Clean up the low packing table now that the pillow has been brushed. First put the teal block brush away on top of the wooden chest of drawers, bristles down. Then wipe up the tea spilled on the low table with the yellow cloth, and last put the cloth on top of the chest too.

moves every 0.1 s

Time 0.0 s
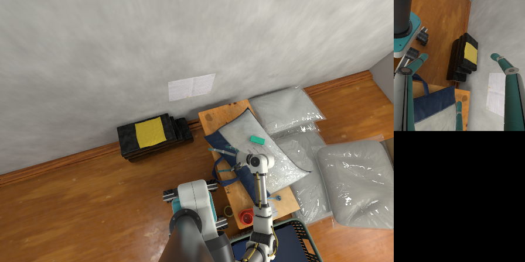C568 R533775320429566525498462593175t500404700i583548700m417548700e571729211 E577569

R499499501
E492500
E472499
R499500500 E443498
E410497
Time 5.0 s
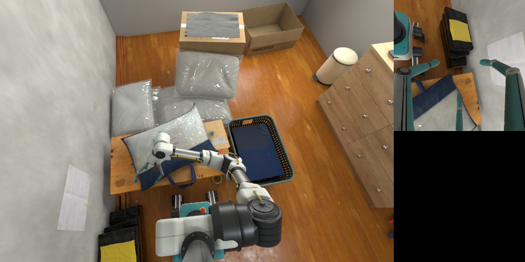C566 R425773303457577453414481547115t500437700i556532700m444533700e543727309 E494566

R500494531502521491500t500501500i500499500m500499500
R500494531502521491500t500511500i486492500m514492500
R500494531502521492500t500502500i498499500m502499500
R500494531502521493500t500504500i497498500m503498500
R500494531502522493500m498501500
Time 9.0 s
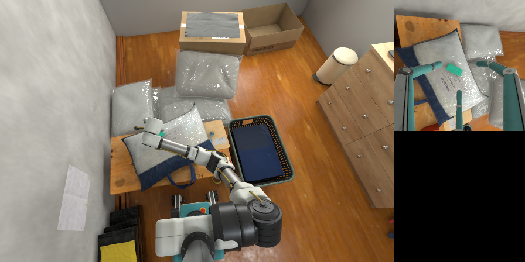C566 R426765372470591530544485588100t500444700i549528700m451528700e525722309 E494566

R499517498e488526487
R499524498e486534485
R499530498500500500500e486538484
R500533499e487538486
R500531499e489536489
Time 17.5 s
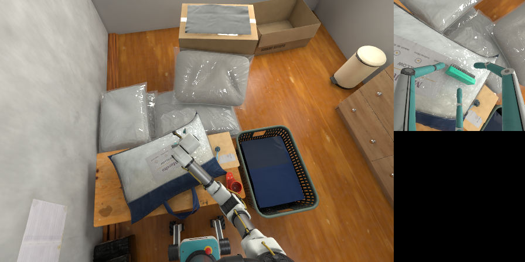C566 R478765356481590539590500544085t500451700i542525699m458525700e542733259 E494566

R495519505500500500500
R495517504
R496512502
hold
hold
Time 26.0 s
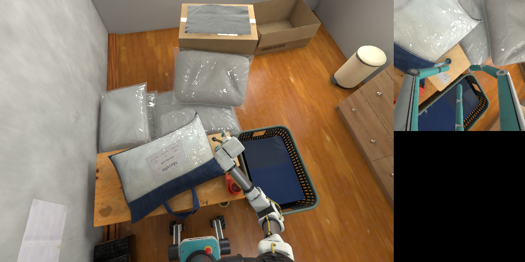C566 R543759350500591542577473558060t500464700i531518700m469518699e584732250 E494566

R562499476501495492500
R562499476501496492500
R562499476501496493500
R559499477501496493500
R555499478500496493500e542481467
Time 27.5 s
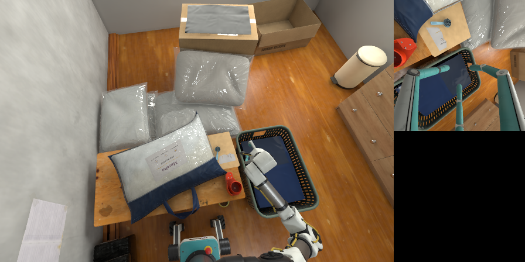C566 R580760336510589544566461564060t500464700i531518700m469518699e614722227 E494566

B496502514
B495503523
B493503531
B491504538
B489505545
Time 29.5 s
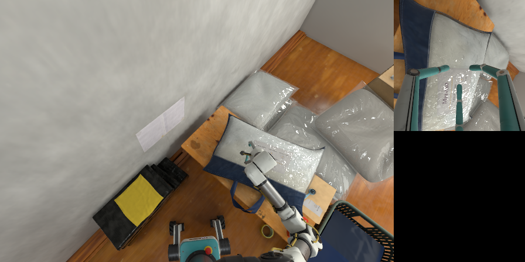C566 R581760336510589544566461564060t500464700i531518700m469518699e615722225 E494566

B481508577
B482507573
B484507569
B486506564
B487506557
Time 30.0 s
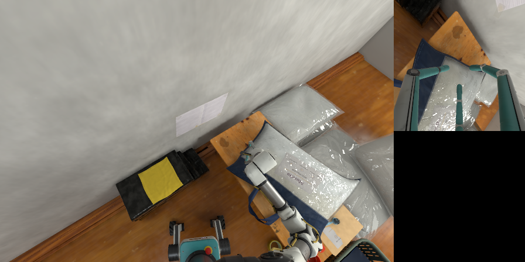C566 R581760336510589544566461564060t500464700i531518700m469518699e615722225 E494566

B488505551
B489505544
B491504537
B493503530
B495502523
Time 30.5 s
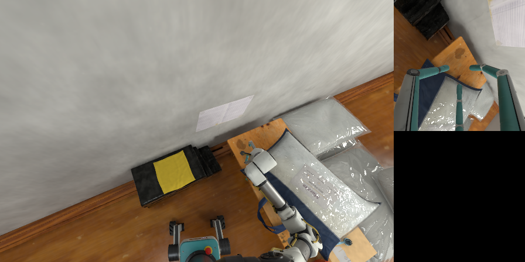C566 R581760337510589544566461564060t500464700i531518700m469518699e614722227 E494566

B497502514
B499501506
hold
hold
hold
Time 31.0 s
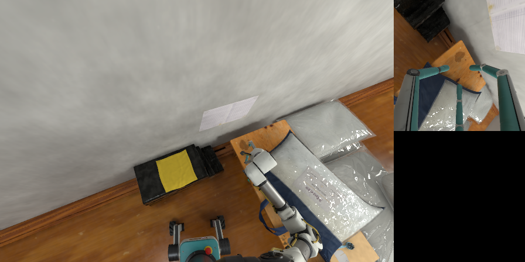C566 R581760337510589544566461564060t500464700i531518700m469518699e614722227 E494566

hold
R497505491499500500500
R495513481497500500500
R492523468495501499500
R490529460494501499500
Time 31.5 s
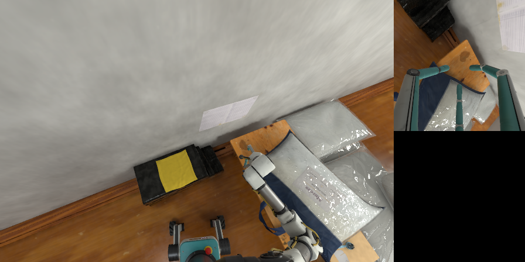C566 R579765330510591541566463565060t500464700i531518700m469518699e613723224 E494566

R488535454493501499500
R487538450492501499500
R487541450492501499500e497504469
R488542451492501499500e497503470
R489544454493501498500e495503472
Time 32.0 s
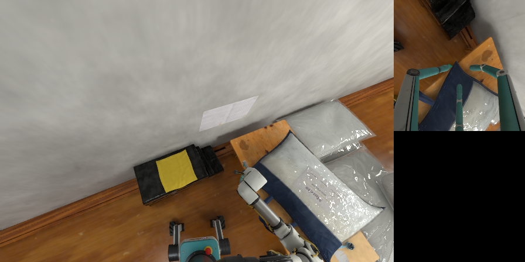C566 R574782309512594530567470568060t500464700i531518700m469518699e612725210 E494566

R490545457494502498500e492504472
R491547460496503497500e489505473
R492549464497504497500
R494552469498504497500
R495554474499504496500
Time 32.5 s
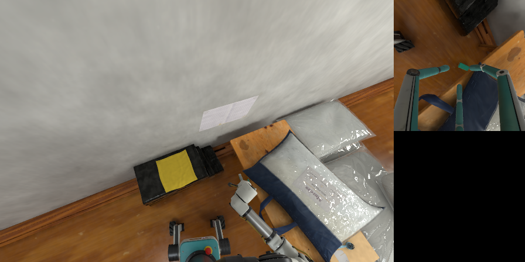C566 R572803293517595524569471566060t500464700i531518700m469518699e607728199 E494566

R498555479500504495500
R499556483502504494500e480511489
R500555488504503493500e479511493
R502555492506503491500e477512496
R503554496507502490500
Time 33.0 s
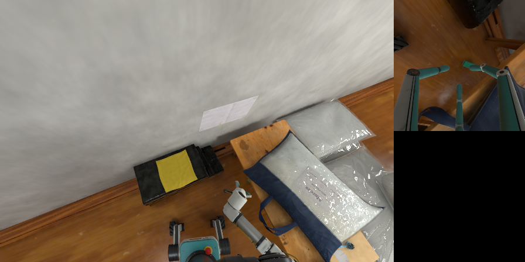C566 R573827288528592527569461561060t500464700i531518700m469518699e598733194 E494566

R503553498507502490500
R503546500506501492500
R502537499505501494500
R502522500503501496500
hold
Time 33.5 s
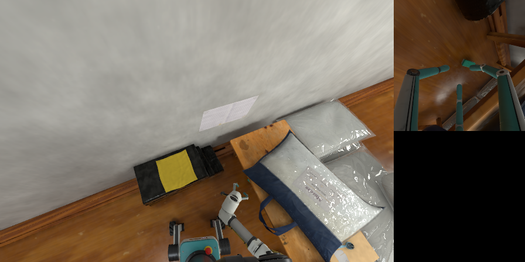C566 R575844288538587532566450557060t500464700i531518700m469518699e587738195 E494566

hold
hold
hold
R500501499
R500508497e487509491
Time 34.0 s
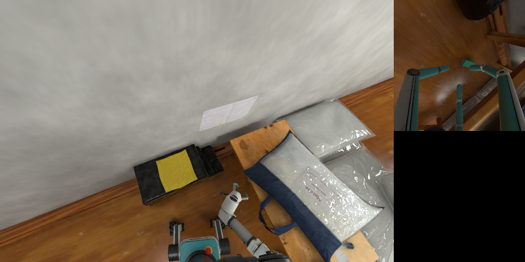C566 R575844288538587532566450557060t500464700i531518700m469518699e587738196 E494566

R500516496499500500500e475519484
R500525495e466528481
R501531496e463531484
R500533497e465530488
R500531497500500499500e470528491
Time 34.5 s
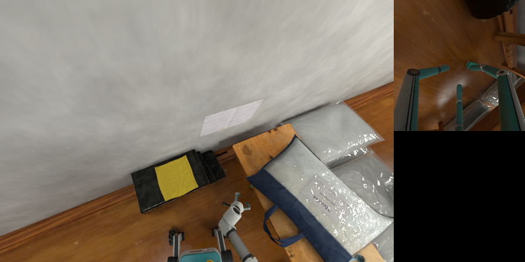C566 R577843270538587531566451557060t500464700i531518700m469518699e576735173 E494566

R500528498e473527494
R500525499e476525495
R500524500e477524496
R500523501e477523497
R500523501e474523498
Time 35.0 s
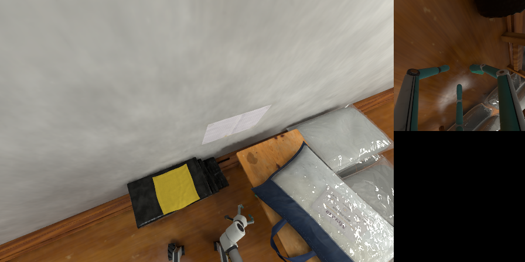C566 R579838251538587531566451557060t500464700i531518700m469518699e568730152 E494566

R499522502501500500500e471523498
R500519504e468522498
R500513505502500500500e466520498
R500505505e468512499
Re478505500
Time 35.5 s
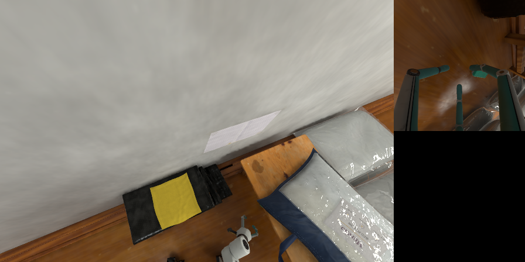C566 R581830236538587532566451557060t500464700i531518700m469518699e556723133 E494566

R499498502
hold
hold
hold
R501500500501500499500
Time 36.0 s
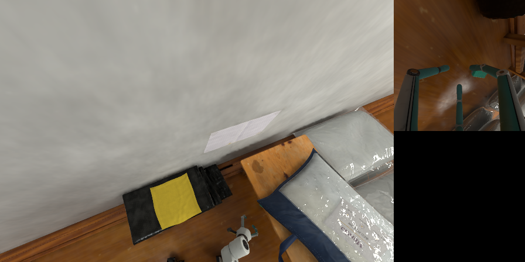C566 R581830237538587532566450557060t500464700i531518700m469518699e554724134 E494566

R507501506502500497500
R516503512505501494500
R526506520507501491500
R533508525509501489500
R536509529511501488500
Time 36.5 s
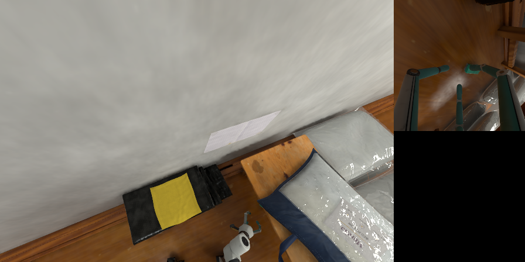C566 R590832244547579539560439551060t500464700i531518700m469518699e554726139 E494566

R537509530512501487500
R536509529511501487500
R534509526510501488500
R530507523508501491500
R528506520
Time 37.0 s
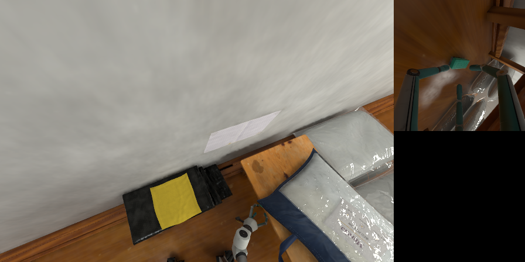C566 R605835256560564548550423540060t500464700i531518700m469518699e560730152 E494566

R526504519504500497500
R525504518503500497500
R525504518503500497500
R525505517502500497500
R526505517502500497500
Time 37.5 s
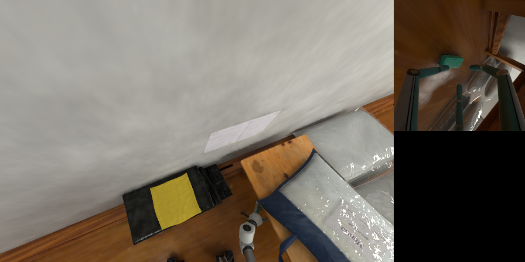C566 R616837264563559550546419537060t500464700i531518700m469518699e568732162 E494566

R525505516502500497500
R523504515502500498500
R519502513502500498500
R512501509
hold
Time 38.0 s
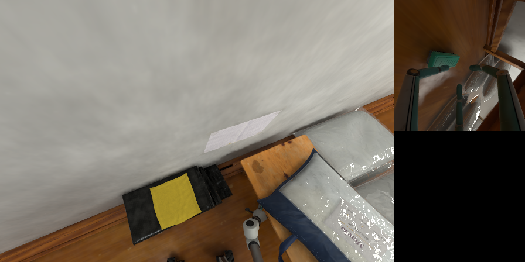C566 R624839270565556552543417535060t500464700i531518700m469518699e573732172 E494566

hold
hold
hold
R500499499
R500501499
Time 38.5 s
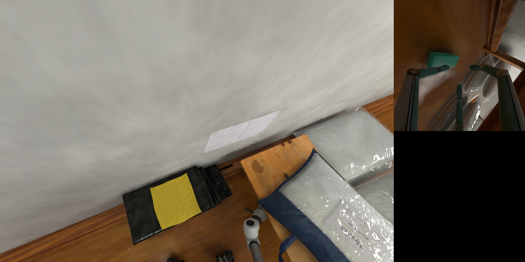C566 R625839270565556552544417535060t500464700i531518700m469518699e573732172 E494566

R500503499
R499504500
R499504500
R499504500
R500504500
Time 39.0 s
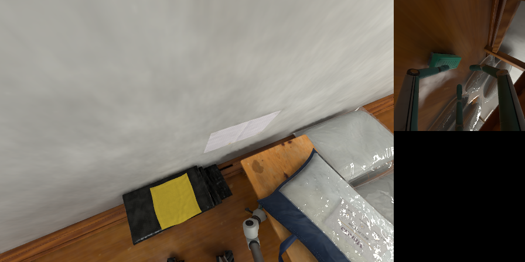C566 R624842270565556552543417535060t500464700i531518700m469518699e574732175 E494566

R500504500
R500504500
R500504500
R500504499
R500504500
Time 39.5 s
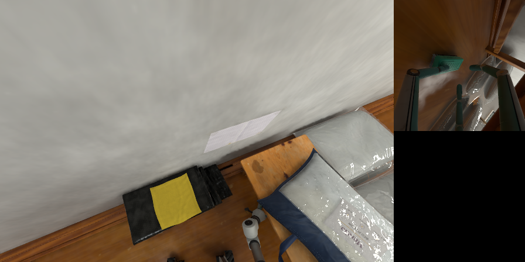C566 R624844270565556552543417535059t500464700i531518700m469518699e574732178 E494566

R500504500
R500504500
R500498500
Rt500494501
Rt500493501
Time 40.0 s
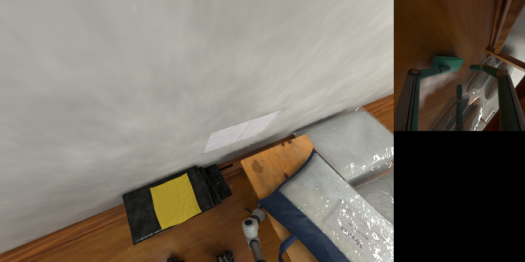C566 R625844270565556552544417535058t500466699i531518700m469518699e574732179 E494566

Rt500494501
Rt500494501
hold
R499499498t500494501
R493499494499500501500t500493500
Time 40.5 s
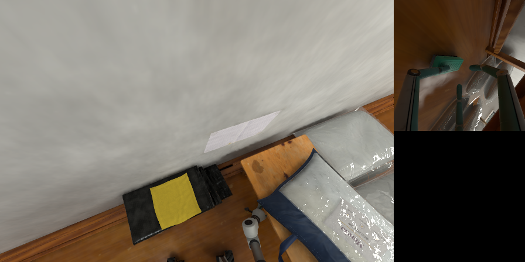C566 R625844270565556552543417535059t500465700i531518700m469518699e574732179 E494566

R485499489498500502500
R477500483497500503500
R472499480497499504500
R470499478496500505500
R469498478496500506500t500493501
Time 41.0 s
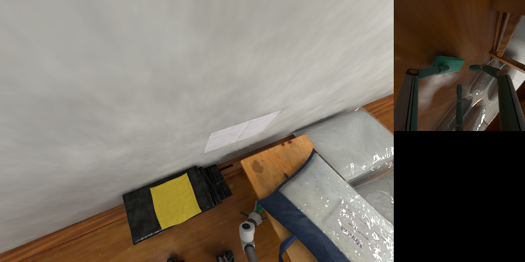C566 R615844263562561549548421539059t500464699i531518700m469518699e570732170 E494566

R469497479495500507500
R470497479494500507500
R470496480493500508500t500494501
R471496480493500509500
R471495480493500510500t500496501
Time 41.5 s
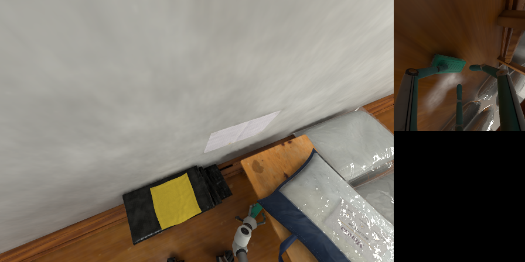C566 R602844254554573543557431546062t500460700i531518700m469518699e560731158 E494566

R472495481492500510500t500498501
R472495481492500510500t500500501
R472498482491500510500t500504500
R472501480492500510500t500505499
R472502481492500509500
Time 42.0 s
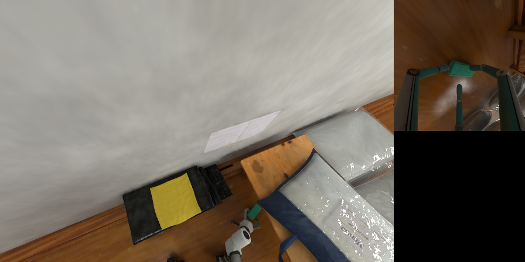C566 R590844246542584534566446553060t500462700i531518700m469518699e553730150 E494566

R474503482493500508500
R479502487495500507500
R487501491
R493500495498500502500
hold
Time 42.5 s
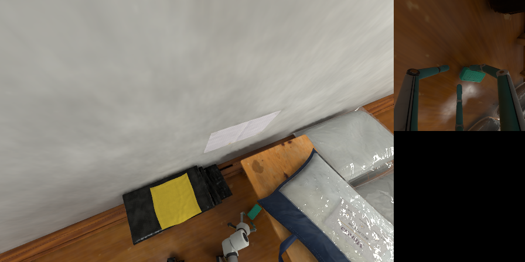C566 R582846241535589529569454556060t500463700i531518700m469518699e550729147 E494566

hold
hold
Re507501501
Re522501500
Re538501501
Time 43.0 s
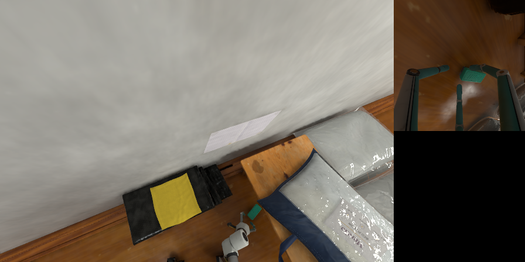C566 R582846241535589528569455556060t500463700i531518700m469518699e552729147 E494566

R501498501e549500503
Re552498507
R500499500e553497511
Re552496514
Re550495518
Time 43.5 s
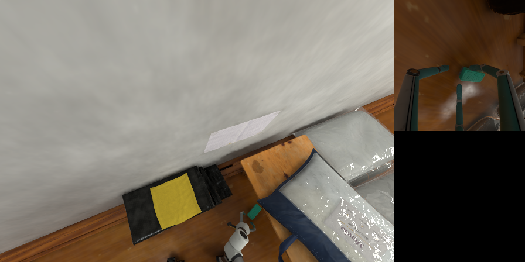C566 R582846241536589529569454556060t500463700i531518700m469518699e573728149 E494566

R500499500e548494521
Re546492525
Re544492528
Re541491530
R500499500500500501500e538490532
